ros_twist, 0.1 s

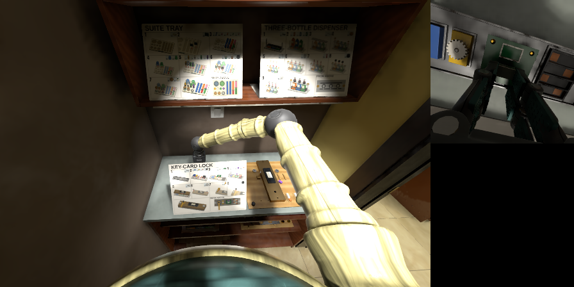R 799 70 48, 0 0 -100, 0 -100 0, 23. Base. Camera 135 -4 847, 76 -3 -65, -5 -100 0

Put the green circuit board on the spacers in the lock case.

twist: {linear: {x: -0.003, y: 0.010, z: -0.013}, angular: {x: 0.00, y: 0.00, z: 0.00}}
gripper: {position: 0.014}
cmd_vel: {linear: {x: 0.000, y: 0.000}, angular: {z: 0.00}}
